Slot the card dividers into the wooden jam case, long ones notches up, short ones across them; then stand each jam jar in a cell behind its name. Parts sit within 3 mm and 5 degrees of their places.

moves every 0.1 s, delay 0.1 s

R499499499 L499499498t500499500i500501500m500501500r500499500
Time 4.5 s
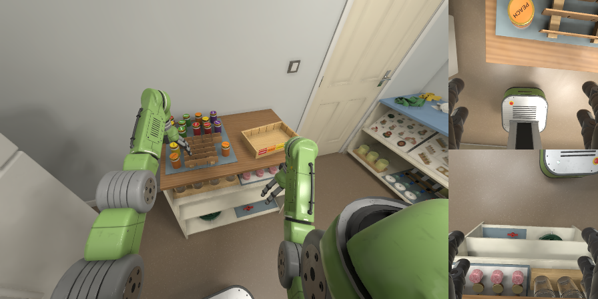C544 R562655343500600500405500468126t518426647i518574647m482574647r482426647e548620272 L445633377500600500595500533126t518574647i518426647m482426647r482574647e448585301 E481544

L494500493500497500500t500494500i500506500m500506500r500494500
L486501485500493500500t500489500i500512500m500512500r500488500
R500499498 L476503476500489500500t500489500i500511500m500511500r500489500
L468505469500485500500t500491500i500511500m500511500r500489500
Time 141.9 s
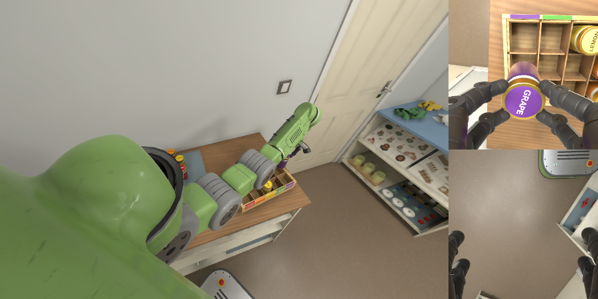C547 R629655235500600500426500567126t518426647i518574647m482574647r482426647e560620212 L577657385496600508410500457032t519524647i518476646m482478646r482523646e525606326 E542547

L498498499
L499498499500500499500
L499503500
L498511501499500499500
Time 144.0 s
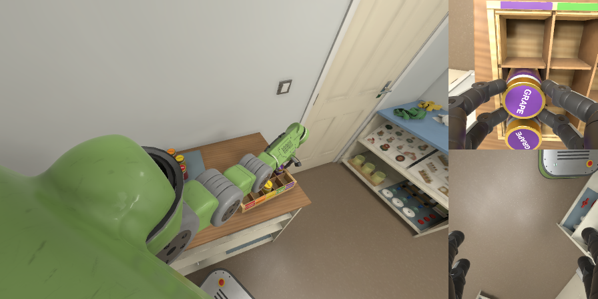C547 R629655235500600500426500567126t518426647i518574647m482574647r482426647e560620212 L577681386498600507410501457040t519528647i518472647m482474647r482527646e524611326 E542547

hold
hold
Lm500499500
Lm500498500
Lr500501500
hold
Lt499500500
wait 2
L498498499
hold
L498499499
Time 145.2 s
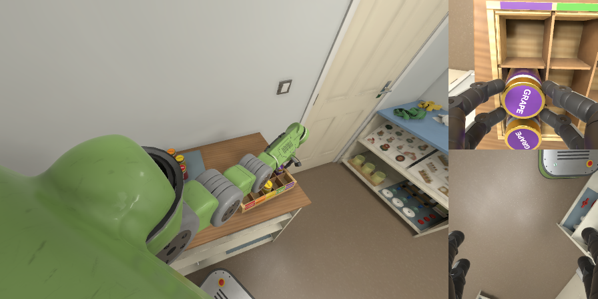C547 R629655235500600500426500567126t518426647i518574647m482574647r482426647e560620212 L577681386498600507410501457040t518528647i518472647m482472647r482528646e524611326 E542547

hold
L499497499
L499484499
L495473498t500502500i500498500m500498500r500502501
L477475497t500504500i500497500m500496500r500504501
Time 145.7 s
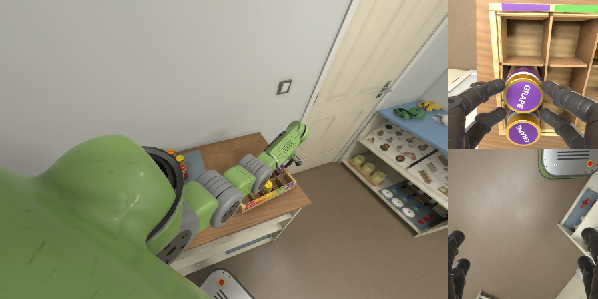C547 R629655235500600500426500567126t518426647i518574647m482574647r482426647e560620212 L576675386498600508410502457041t518528647i518471647m482472647r482528647e523612325 E542547

L456485495r500503500
L445493494499500500500
L443497494
L443500494
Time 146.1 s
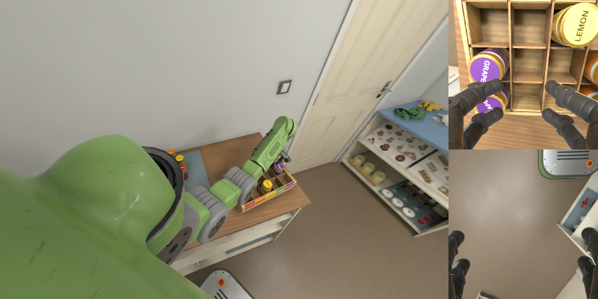C547 R629655235500600500426500567126t518426647i518574647m482574647r482426647e561620212 L556671384499600508410503457047t518532647i518469647m482469647r482531647e510625320 E542547

L444501494498500501500
L445502494
L445502494
L444502494
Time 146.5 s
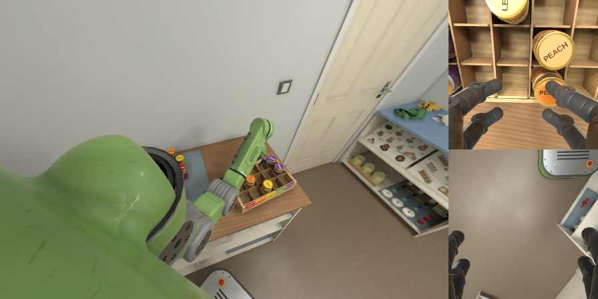C547 R629655235500600500426500567126t518426647i518574647m482574647r482426647e561620213 L533671381499600507410502457047t518532647i518469647m482468647r482531647e496632313 E542547

L443501494
L443501494498499501500
L444502494
L444502494
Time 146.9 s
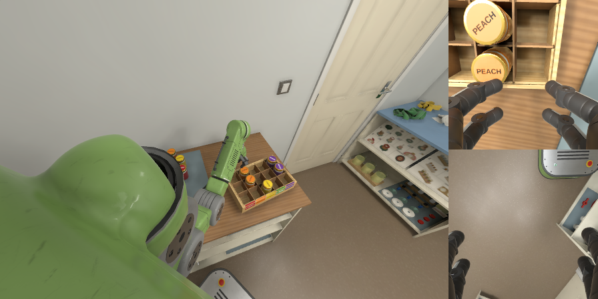C547 R629655235500600500426500567126t518426647i518574647m482574647r482426647e561620213 L510672379499600506410502456047t518532647i518469647m482468647r482531647e486635307 E542547

L444502494499500500500
L444501494
L444502494499500501500
L444501494499500501500
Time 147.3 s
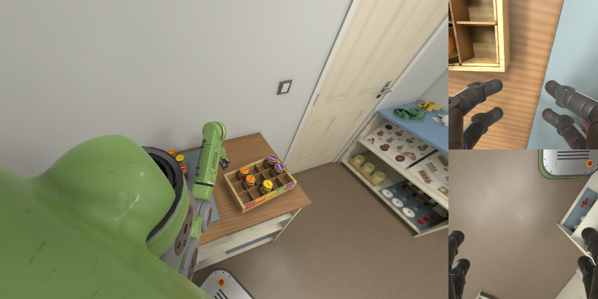C547 R629655235500600500426500567126t518426647i518574647m482574647r482426647e561620213 L486673377500600505410502457047t518532647i518469647m482468647r482531647e477636302 E542547

L445502494
L445502494499500501500
L444501494499500501500
L444501493
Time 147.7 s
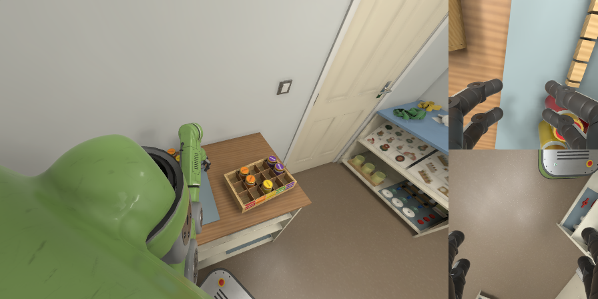C547 R629655235500600500426500567126t518426647i518574647m482574647r482426647e561620213 L463673375500600504410502457047t518532647i518469647m482468647r482531647e471635300 E542547

L445501493
L445501494499500501500
L445501494
L445501494
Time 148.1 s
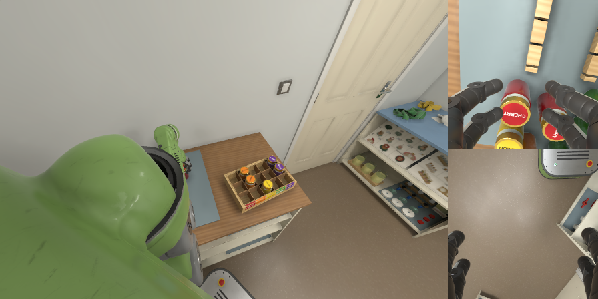C547 R629655235500600500426500567126t518426647i518574647m482574647r482426647e561620213 L440674372500600503410501457047t518532647i518469647m482468647r482531647e464634301 E542547

L445501493499500500500
L445500493
L445500494
L446501494
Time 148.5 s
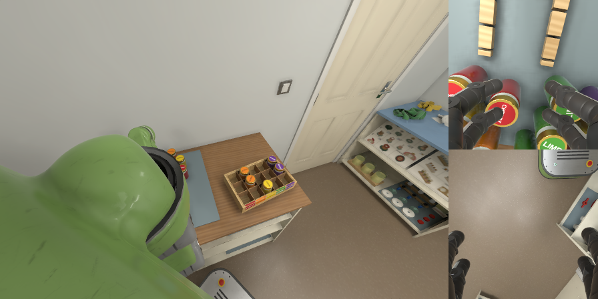C547 R629655235500600500426500567126t518426647i518574647m482574647r482426647e561620213 L416675370501600502410501457047t518532647i518469647m482468647r482531647e455631305 E542547

L446501493
L446500493500500501500
L447500494
L454500495
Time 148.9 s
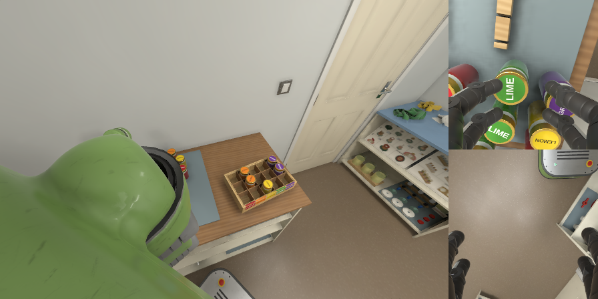C547 R630655235500600500426500567126t518426647i518574647m482574647r482426647e562620213 L393675367501600501410501457047t518532647i518469647m482468647r482531647e443627310 E542547

L466500496500500501500
L482499497
Le497491501
L500498499
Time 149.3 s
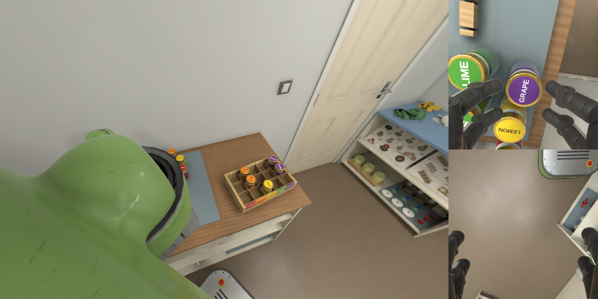C547 R630655235500600500426500567126t518426647i518574647m482574647r482426647e562620213 L384676366501600501410501457047t518532647i518469647m482468647r482531647e438624311 E542547

hold
L501500499
L500506499
L500513499t500496500i500503500m500503500r500497500
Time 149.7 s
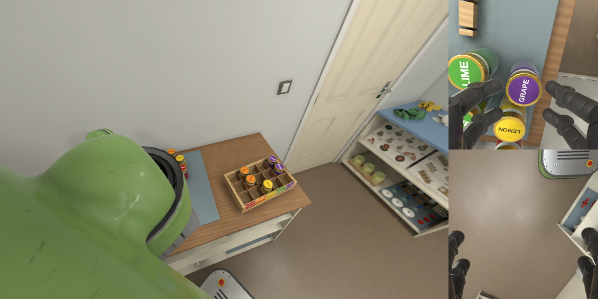C547 R629655235500600500426500567126t518426647i518574647m482574647r482426647e562620213 L384676366500600501410500457047t518532647i518469647m482468647r482531647e437624311 E542547

L500515499t500494500i500506500m500505500r500495500
L501513499t500494500m500505500r500495500
L501508499t500494500i500506500m500505500r500495500
L501503499t500499500i500501500m500505500r500495500
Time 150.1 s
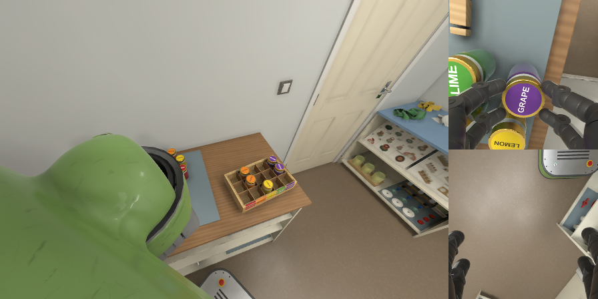C547 R630655235500600500426500567126t518426647i518574647m482574647r482426647e562620213 L384682366500600501410500457036t518526647i518474647m482474647r482526647e438626311 E542547

L500501499500500500500m500505500r500495500
L500501499t500500499m500505500r500499500
Lt500491497i500511497m500508497r500492497
Lt500484495i500520493m500517494r500482494
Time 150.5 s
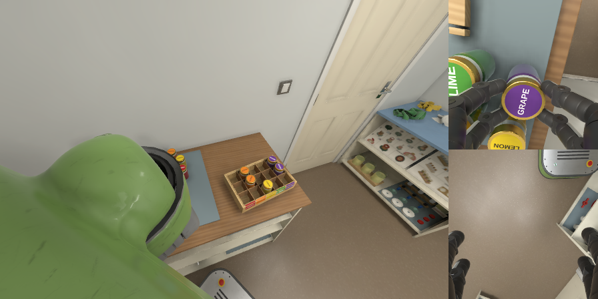C547 R630655235500600500426500567126t518426647i518574647m482574647r482426647e562620213 L384682366500600501410500457035t518526647i518475647m482477647r482524647e438626311 E542547

L500499499t500480493i500527490m500524490r500475490
L500496499
L500484499t500484495i500522492m500520493r500480493
L500469499t500486496i500520494m500518494r500483494
L501455498t500485495i500522492m500520493r500480493
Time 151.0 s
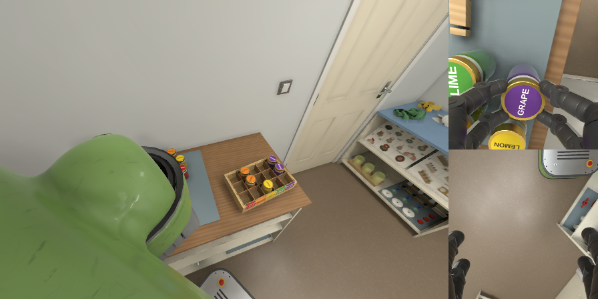C547 R630655235500600500426500567126t518426647i518574647m482574647r482426647e562620212 L384679366500600501410500457032t519524646i518476646m482478646r482522646e438624311 E542547

L503447498t499483494i500525491m500522492r500478492
L512447499t499482494i500526490m500524491r500477491
L525455500
L539472500
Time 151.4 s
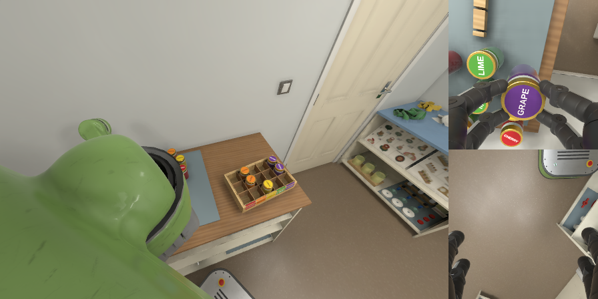C547 R630655235500600500426500567126t518426647i518574647m482574647r482426647e562620213 L388658366500600501410500457032t519524646i518476646m482478646r482522646e440616311 E542547

L550486501
L555496501
L556499501
L555500500
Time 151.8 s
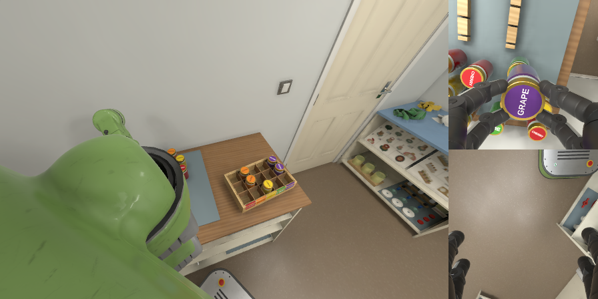C547 R630655235500600500426500567126t518426647i518574647m482574647r482426647e562620213 L408653367499600501410500457032t519524646i518476646m482478646r482522646e452618306 E542547

L555500500
L555500500
L555500500
L555499501
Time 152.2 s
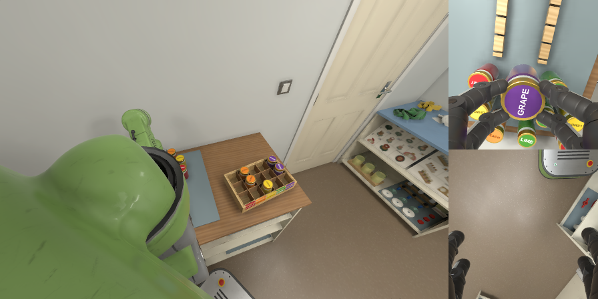C547 R629655235500600500426500567126t518426647i518574647m482574647r482426647e561620213 L431654368499600501410500457032t519524646i518476646m482478646r482522646e462620301 E542547

L555499501
L555500500
L555500500
Re500501500 L555500500e514495494
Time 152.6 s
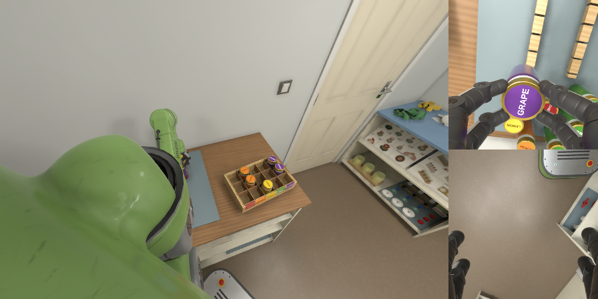C547 R629655235500600500426500567126t518426647i518574647m482574647r482426647e561620213 L454654369499600501410500457032t519524646i518476646m482478646r482522646e470620298 E542547

L555500500e514497498
L555500500e513501502
L555500501e513503505
L554499501e513500506
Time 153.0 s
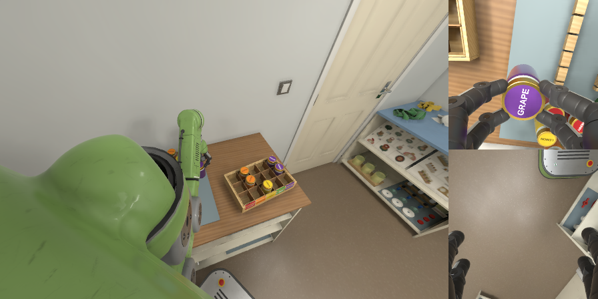C547 R629655235500600500426500567126t518426647i518574647m482574647r482426647e561620213 L478655369499600501410499457032t519524646i518476646m482478646r482522646e476620298 E542547

L554500501e514499507
L554500500e515497509
L554500500e517496510
L554499500e518493511
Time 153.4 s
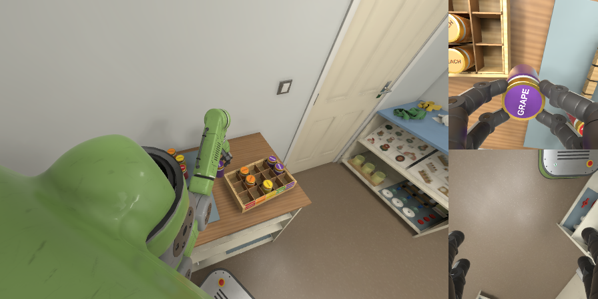C547 R629655235500600500426500567126t518426647i518574647m482574647r482426647e561620213 L501655370499600500410499457032t519524646i518476646m482478646r482522646e482619301 E542547

L554499501e520493513
L554499501e522492513
L554499501e524495514
L554499501e526496515
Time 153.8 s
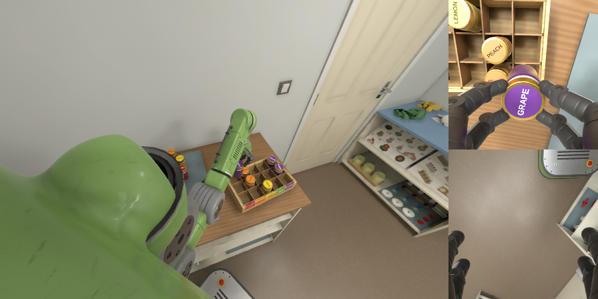C547 R629655235500600500426500567126t518426647i518574647m482574647r482426647e561621213 L525656371499600500410499457032t519524646i518476646m482478646r482522646e492616306 E542547

L554500501e528496515
L554499501
L554499501
L554498501
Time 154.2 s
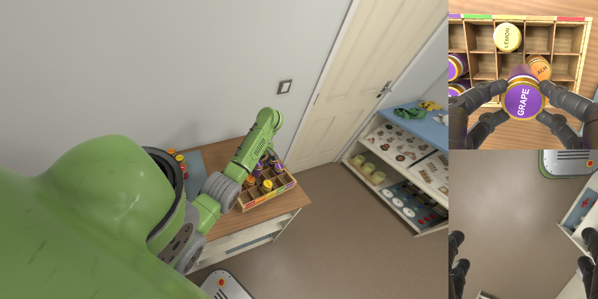C547 R629654235500600500426500567126t518426647i518574647m482574647r482426647e561620212 L548656371499600500410499457032t519524646i518476646m482478646r482522646e505613313 E542547

L554498501
L554498501
L552499500
L544499500
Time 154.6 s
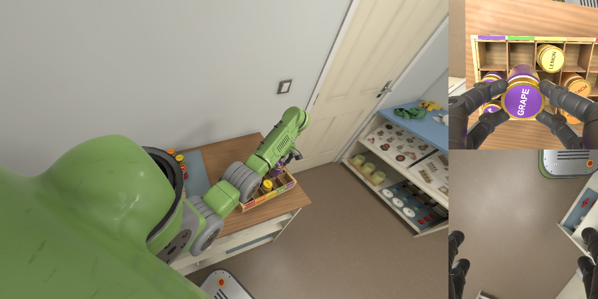C547 R629654235500600500426500567126t518426647i518574647m482574647r482426647e560620212 L571656372499600500410499457032t519524646i518476646m482478646r482522646e520607319 E542547

L533498501
L518497501
hold
L498498500500500498500
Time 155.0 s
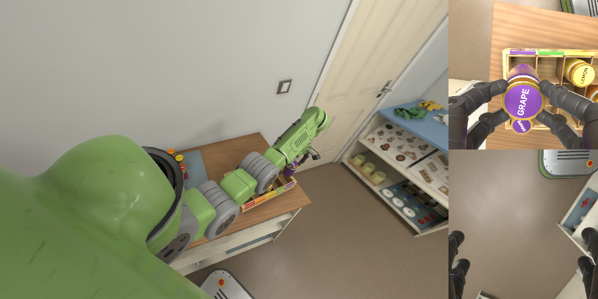C547 R629654235500600500426500567126t518426647i518574647m482574647r482426647e560620212 L583656372499600500410499457032t519524646i518476646m482478646r482522646e526603321 E542547

L497498500
hold
L499500499
L499507499
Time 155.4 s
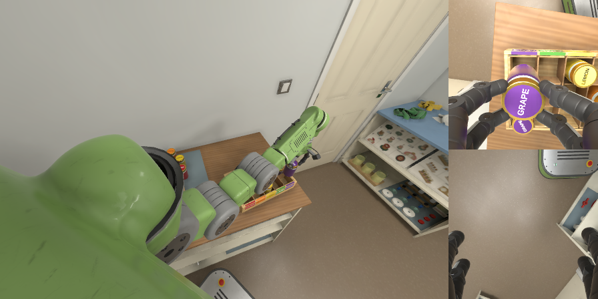C547 R629654235500600500426500567126t518426647i518574647m482574647r482426647e561620212 L583656372501600500410501457032t519524646i518476646m482478646r482522646e526604321 E542547

L499516499i501526490m501524491r501477491
L498523499i501526490m501524491r501477491
L498526499i501526490m501524491r501477491
L498526499i501526490m501524491r501477491
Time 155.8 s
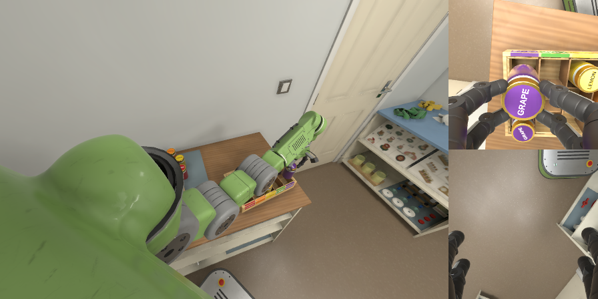C547 R629654235500600500426500567126t518426647i518574647m482574647r482426647e560620212 L583664372500600500410500457032t519524646i518476646m482478646r482522646e525608321 E542547

L498524499i501526490m501524491r501477491
L498524499i501526490m501524491r501477491
L499525500i501526490m501524491r501477491
L499519500i501526490m501524491r501477491
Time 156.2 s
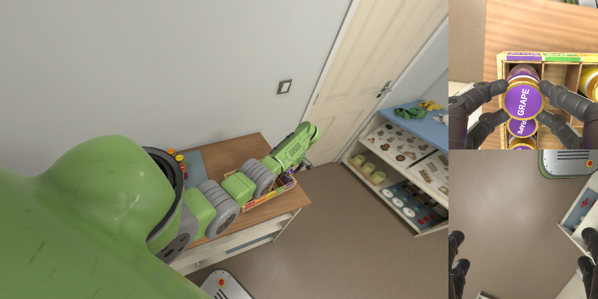C547 R629654235500600500426500567126t518426647i518574647m482574647r482426647e560620212 L583676372500600500410500457032t519524646i518476646m482478646r482522646e525612321 E542547

L499511499i501526490m501524491r501477491
L498504499i501526490m501524491r501477491
L498501499t499487496i501520494m501518494r501482494
Lt500495499i500507499m500506499r500494499
